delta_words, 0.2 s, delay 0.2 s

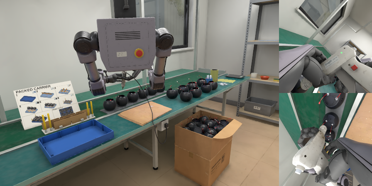R -138 289 1544, -94 -20 -27, -19 98 -6, 73, tips 15 3 125, 24 91 125, 5 91 126, -15 91 122, -37 90 109. L -151 341 1605, 99 11 -6, -6 8 -99, 38, tips 15 -18 125, 23 -71 126, 5 -71 126, -13 -66 122, -32 -65 108. Base. Camera 605, -1 29 96, 100 4 0

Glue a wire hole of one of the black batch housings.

R right 1 away 1 tipaway 0 close 1t500500500i500500500m500500500r500500500l500500500 L right 1 up 1 away 1 tipaway 0 close 15t505459486i499523493m500511497r498504499l497501500 B490517499
